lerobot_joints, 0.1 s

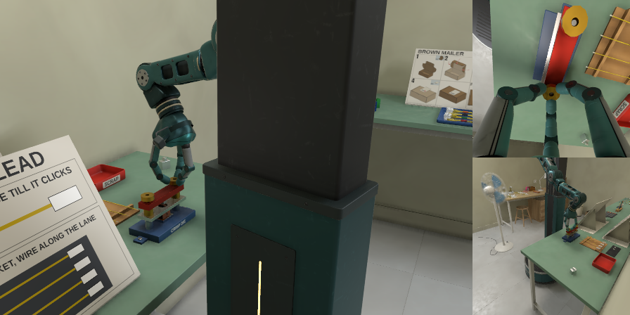R joints -95 39 36 5 -112 7, 36 422 103, -1 4 -100, 4 100 4, 21, tips 0 -18 151, 15 9 151, -17 10 152. Torso joints 828. Base. Camera -626 -338 514, 72 61 -34, 65 -76 1
{"j1.pos": -94.6, "j2.pos": 39.1, "j3.pos": 35.5, "j4.pos": 4.8, "j5.pos": -112.0, "j6.pos": 6.9, "grip.pos": 14, "thumb_x.pos": 0.0, "thumb_y.pos": -18.1, "thumb_z.pos": 150.9, "index_x.pos": 15.4, "index_y.pos": 8.9, "index_z.pos": 151.0, "middle_x.pos": -17.3, "middle_y.pos": 10.0, "middle_z.pos": 151.5, "t1.pos": 827.7, "forward.pos": 0.0, "left.pos": 0.0, "turn_left.pos": 0.0}

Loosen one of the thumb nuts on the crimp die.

{"j1.pos": -97.8, "j2.pos": 39.2, "j3.pos": 35.2, "j4.pos": -10.5, "j5.pos": -110.8, "j6.pos": -17.2, "grip.pos": 26, "thumb_x.pos": 0.0, "thumb_y.pos": 18.0, "thumb_z.pos": 125.0, "index_x.pos": -27.5, "index_y.pos": -15.0, "index_z.pos": 109.0, "middle_x.pos": 27.7, "middle_y.pos": -16.0, "middle_z.pos": 107.1, "t1.pos": 827.4, "forward.pos": 0.0, "left.pos": 0.0, "turn_left.pos": 0.0}
